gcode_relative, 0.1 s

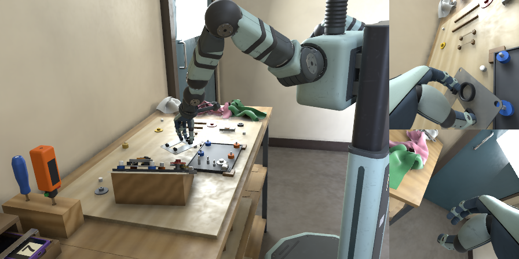R 374 -406 202, 0 0 -100, 100 1 0, 27, tips 12 19 104, 20 60 106, 5 59 106, -8 34 55. L 406 358 82, -2 4 -100, -95 30 3, 49, tips 12 -4 105, 19 -58 105, 6 -73 105, -8 -36 47. Base. Camera -402 1137 527, 66 -67 -35, -73 -68 -6

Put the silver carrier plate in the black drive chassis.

T1 G91 G1 X0.0 Y0.0 Z0.0 A0.0 B0.0 C0.0 S27.1
T2 G91 G1 X-6.0 Y-5.6 Z1.5 A0.0 B-0.1 C-3.2 S34.1
T2 M100 (ring) 0.0 -1.0 0.1
